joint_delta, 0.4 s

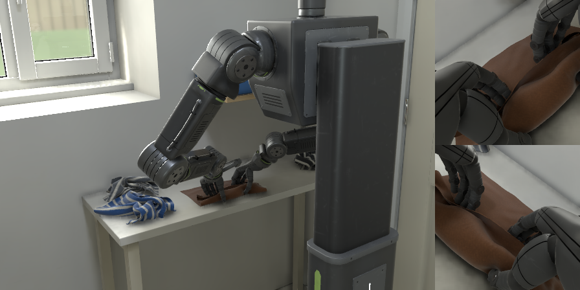R joints 17 32 -59 98 10 -43 57, 431 -51 815, -3 27 -96, 98 21 2, 40, tips 13 19 104, 17 70 106, 4 73 105, -10 71 102, -22 77 91. L joints 21 31 -66 97 6 -44 66, 431 35 816, -2 -27 -96, -98 20 -4, 44, tips 13 -9 105, 17 -66 105, 4 -66 105, -11 -66 102, -23 -68 92. Torso joints 852. Base. Camera -798 792 1420, 82 -50 -29, -53 -85 -3

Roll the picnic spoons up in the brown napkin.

R505498500493505503497483t500510498i500491500m500491500r500491500l499498501 L504497500494504501498489t500493500i500506500m500505500r500505500l500505500
